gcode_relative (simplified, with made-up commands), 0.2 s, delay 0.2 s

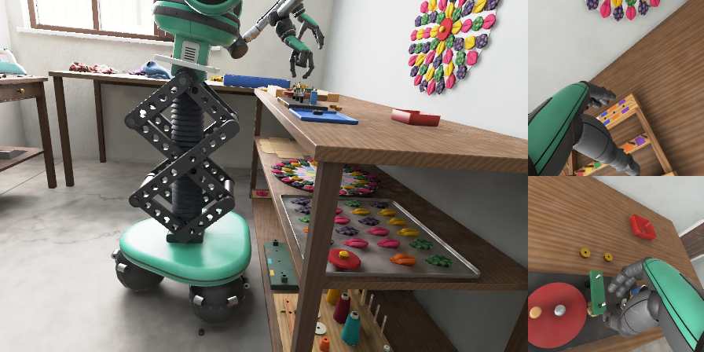R 376 71 916, 0 0 -100, 84 -53 -1, 28, tips 15 25 124, 24 68 126, 6 69 125, -10 40 66, -21 40 59. L 468 392 1051, 0 0 -100, -100 0 0, 96, tips 15 12 123, 21 -106 124, 4 -106 125, -13 -107 122, -28 -104 102. Base. Camera 119 -1169 916, 12 94 -31, 99 -10 9

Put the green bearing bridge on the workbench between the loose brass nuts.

T1 G91 G1 X5.2 Y-0.4 Z-3.3 A0.1 B0.0 C-18.1 S35.8
